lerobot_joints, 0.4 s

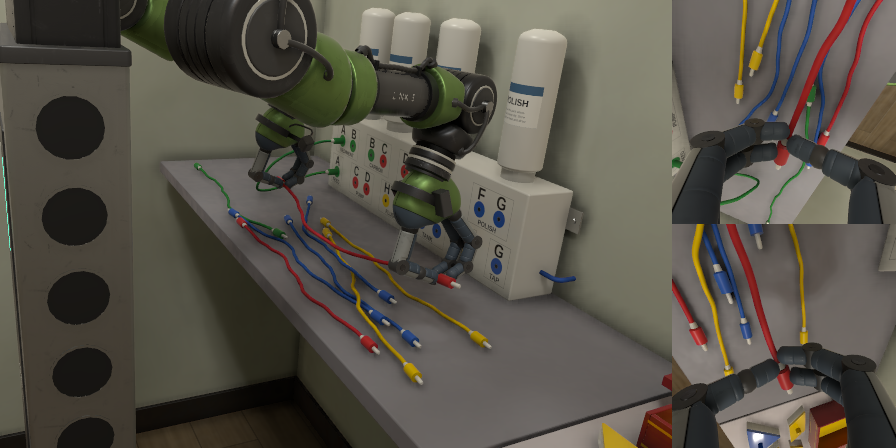R joints -17 -17 101 0 -110 21, 320 -181 88, 26 -16 -95, 97 1 26, 2, tips 0 -13 127, 12 3 130, -12 11 130. L joints 2 -23 105 -3 -110 10, 280 252 89, 20 16 -97, -96 -14 -22, 2, tips 0 11 127, 12 -4 130, -12 -12 131. Torso joints 821. Base. Camera -191 -803 436, 46 82 -34, 89 -46 9
{"right_j1.pos": -16.7, "right_j2.pos": -17.3, "right_j3.pos": 101.0, "right_j4.pos": 0.1, "right_j5.pos": -109.9, "right_j6.pos": 20.6, "right_grip.pos": 2, "right_thumb_x.pos": 0.0, "right_thumb_y.pos": -12.6, "right_thumb_z.pos": 127.4, "right_index_x.pos": 11.5, "right_index_y.pos": 2.7, "right_index_z.pos": 130.2, "right_middle_x.pos": -11.5, "right_middle_y.pos": 11.3, "right_middle_z.pos": 130.4, "left_j1.pos": 1.6, "left_j2.pos": -23.0, "left_j3.pos": 105.3, "left_j4.pos": -2.6, "left_j5.pos": -110.1, "left_j6.pos": 10.1, "left_grip.pos": 1, "left_thumb_x.pos": 0.0, "left_thumb_y.pos": 10.9, "left_thumb_z.pos": 127.4, "left_index_x.pos": 11.5, "left_index_y.pos": -3.7, "left_index_z.pos": 130.4, "left_middle_x.pos": -11.5, "left_middle_y.pos": -12.1, "left_middle_z.pos": 130.8, "t1.pos": 821.4, "forward.pos": 0.0, "left.pos": 0.0, "turn_left.pos": 0.0}

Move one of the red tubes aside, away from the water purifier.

{"right_j1.pos": -2.7, "right_j2.pos": -26.9, "right_j3.pos": 104.9, "right_j4.pos": -2.0, "right_j5.pos": -109.0, "right_j6.pos": 17.0, "right_grip.pos": 0, "right_thumb_x.pos": 0.0, "right_thumb_y.pos": -5.5, "right_thumb_z.pos": 123.4, "right_index_x.pos": 11.5, "right_index_y.pos": -4.3, "right_index_z.pos": 126.2, "right_middle_x.pos": -11.5, "right_middle_y.pos": 4.3, "right_middle_z.pos": 126.4, "left_j1.pos": -15.9, "left_j2.pos": -26.3, "left_j3.pos": 104.9, "left_j4.pos": 9.3, "left_j5.pos": -109.3, "left_j6.pos": 31.0, "left_grip.pos": 0, "left_thumb_x.pos": 0.0, "left_thumb_y.pos": 0.4, "left_thumb_z.pos": 121.2, "left_index_x.pos": 11.5, "left_index_y.pos": 6.2, "left_index_z.pos": 124.2, "left_middle_x.pos": -11.5, "left_middle_y.pos": -2.1, "left_middle_z.pos": 125.5, "t1.pos": 821.3, "forward.pos": 0.1, "left.pos": 0.2, "turn_left.pos": 0.0}
